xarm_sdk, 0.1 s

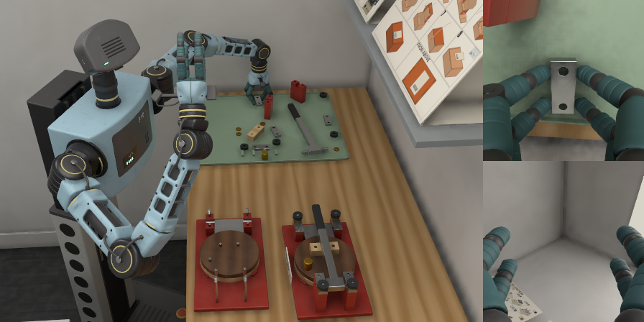R 350 -67 679, -25 61 75, 29 -70 66, 99, tips 19 -58 131, 19 58 131, -19 58 131, -19 -58 131. L 220 752 19, 0 0 -100, -87 -50 0, 23, tips 19 19 131, 19 -20 131, -19 -20 131, -19 20 131. Base. Camera 876 -1110 1282, -28 73 -63, 93 36 0
right.set_servo_cartesian([349.7, -67.4, 679.4, 41.0, 0.3, -157.5])
right.set_gripper_position(757)
right.move_thumb(18.6, -57.8, 130.9)
right.move_index(18.6, 57.9, 131.3)
right.move_middle(-18.6, 57.9, 131.0)
right.move_ring(-18.6, -58.0, 131.1)
left.set_servo_cartesian([220.3, 751.7, 18.9, 179.9, 0.2, -59.9])
left.set_gripper_position(178)
left.move_thumb(18.6, 19.5, 131.1)
left.move_index(18.6, -20.1, 131.0)
left.move_middle(-18.6, -20.2, 131.1)
left.move_ring(-18.6, 19.7, 131.0)
base.move(0.0, 0.0, 0.0)

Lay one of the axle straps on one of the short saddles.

right.set_servo_cartesian([350.2, -66.4, 679.4, 41.1, 0.2, -157.4])
right.move_thumb(18.6, -58.2, 130.9)
right.move_index(18.6, 57.8, 131.3)
right.move_middle(-18.6, 57.3, 131.2)
left.set_servo_cartesian([220.3, 752.0, 17.9, 179.8, 0.2, -59.9])
left.set_gripper_position(38)
left.move_thumb(18.6, 11.3, 129.0)
left.move_index(18.6, -7.9, 127.5)
left.move_middle(-18.6, -7.7, 127.6)
left.move_ring(-18.6, 7.8, 127.5)
